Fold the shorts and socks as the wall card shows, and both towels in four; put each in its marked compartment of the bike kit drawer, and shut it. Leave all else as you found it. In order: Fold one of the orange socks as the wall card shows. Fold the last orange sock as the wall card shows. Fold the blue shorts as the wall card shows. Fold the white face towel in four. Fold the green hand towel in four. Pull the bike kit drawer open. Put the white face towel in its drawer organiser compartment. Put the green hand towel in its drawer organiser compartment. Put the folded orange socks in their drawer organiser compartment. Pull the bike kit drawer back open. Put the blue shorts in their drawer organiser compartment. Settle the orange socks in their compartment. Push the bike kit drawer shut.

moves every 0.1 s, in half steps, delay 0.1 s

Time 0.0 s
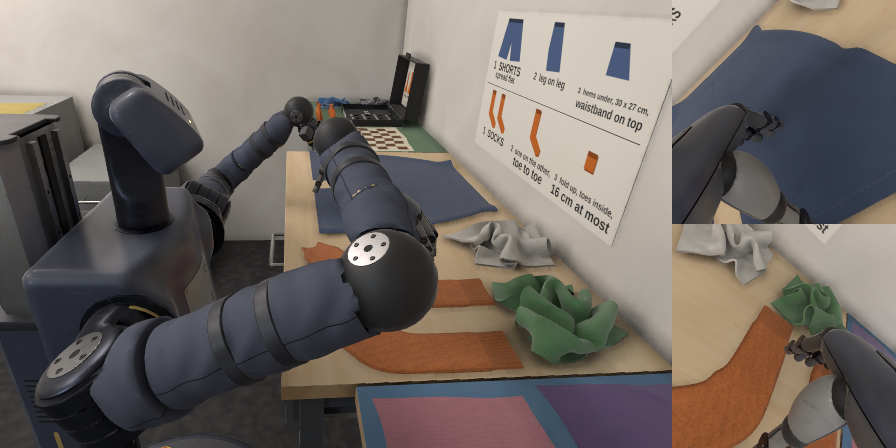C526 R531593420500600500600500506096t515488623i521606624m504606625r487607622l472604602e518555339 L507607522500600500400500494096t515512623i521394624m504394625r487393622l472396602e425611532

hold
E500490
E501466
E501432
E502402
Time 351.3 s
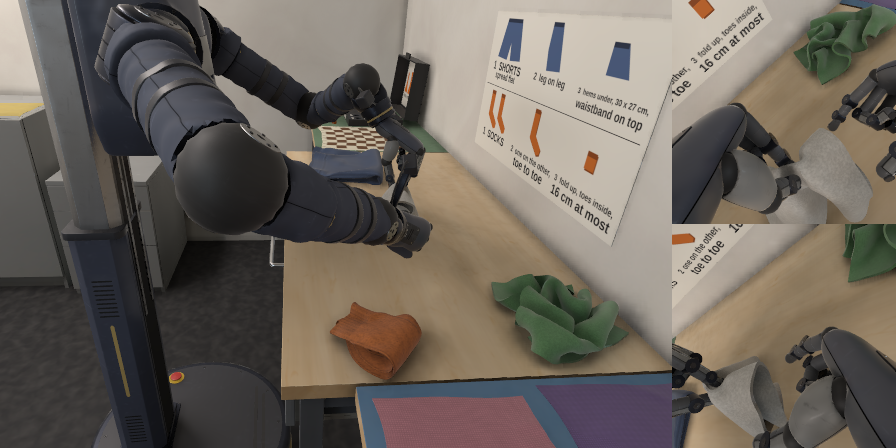C526 R537590447484526595590544503057t515498624i515596625m506544574r490540566l479539560e483532341 L539581467494599487401496515000t515468624i517451625m506455563r490457556l478458551e487562547

R497504514e489532501
R494506525e484554506
R493508527e487552509
R498506526e493542511
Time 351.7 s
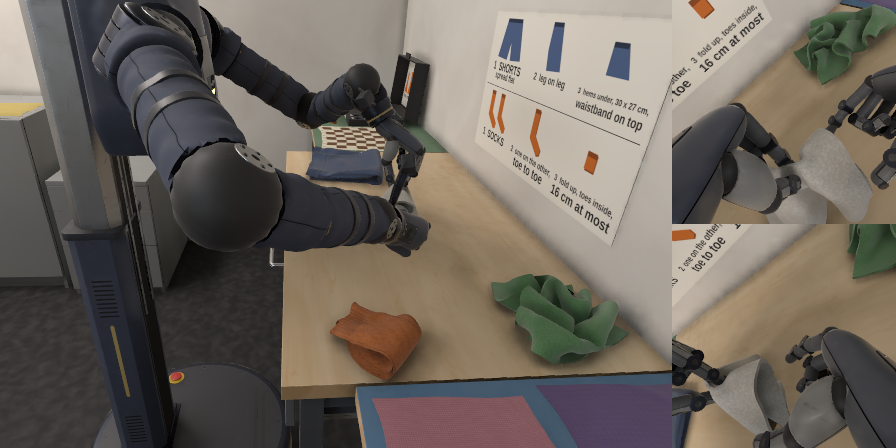C526 R536591450484526595590544503057t515498624i515596625m506544574r490540566l479539560e480540342 L539581467494599487401496515000t515468624i517451625m506455563r490457556l478458551e487562547

R498508526
R496506526
R496504516
hold
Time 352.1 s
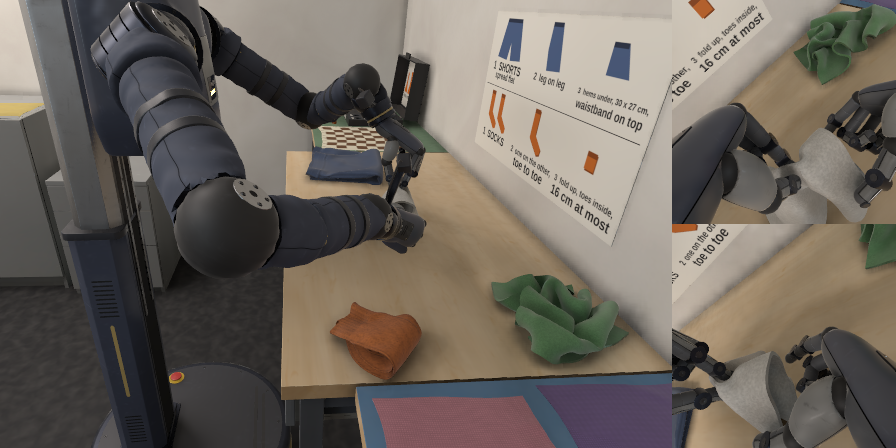C526 R535592455484526595590544503057t515498624i515596625m506544574r490540566l479539560e480546344 L539581467494599487401496515000t515468624i517451625m506455563r490457556l478458551e487562547

hold
Rt500506500i500495500
Rt500507500
R500500502i500495500
Rt500506500i500495500
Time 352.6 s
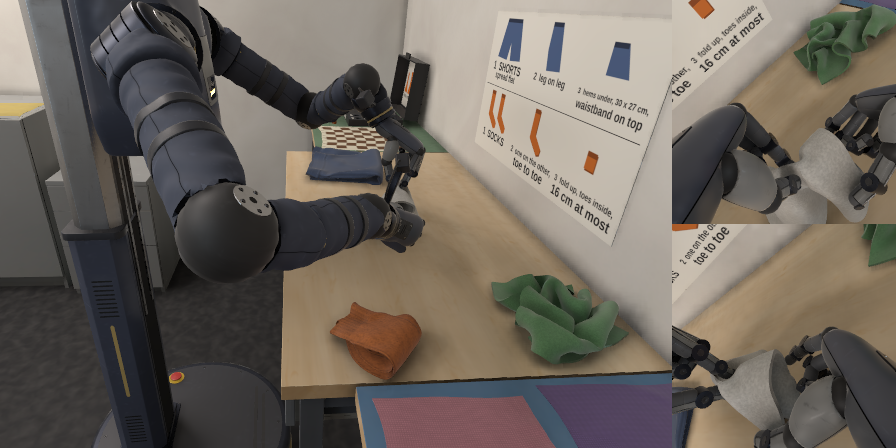C526 R535592456484526595590544503051t515502624i515592625m506544574r490540566l479539560e480547344 L539581467494599487401496515000t515468624i517451625m506455563r490457556l478458551e487562546

Rt500506500i500494500
Rt500506500i500495500
Rt500505500i500495500
Rt500505500i500495500
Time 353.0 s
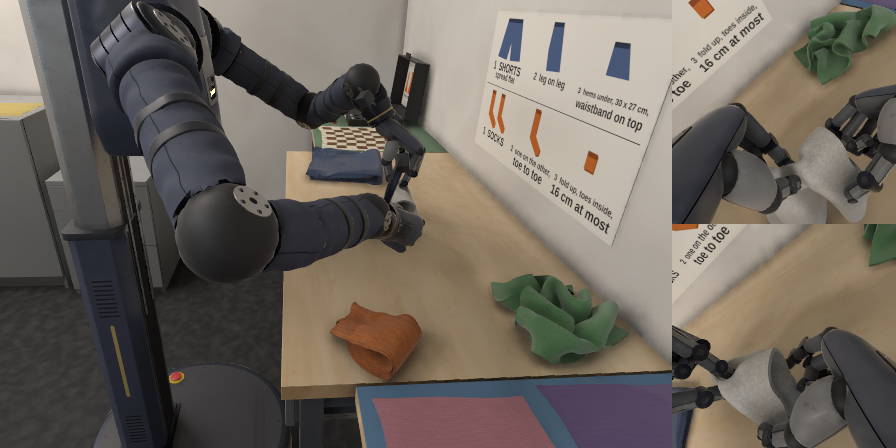C526 R535593456484526595590544503041t515509624i515586625m506544574r490540566l479539560e480547345 L539581467494599487401496515000t515468624i517451625m506455563r490457556l478458551e487562546

Ri500495500
Rt500504500i500495500
Rt500503500i500495500
Rt500503500i500495500
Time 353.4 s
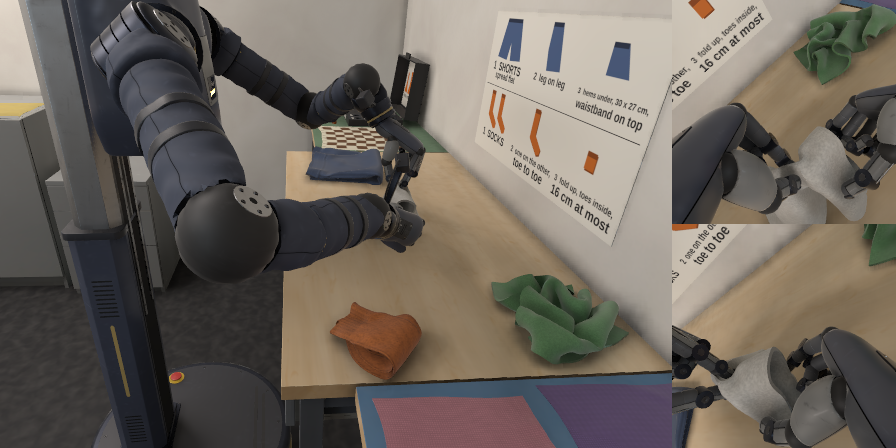C526 R535593456484526595590544503033t515514624i515580625m506544574r490540566l479539560e480547345 L539581467494599487401496515000t515468624i517451625m506455563r490457556l478458551e487562547

Rt500503500i500495500
Rt500504500i500495500
Ri500495500
Rt500504500i500495500
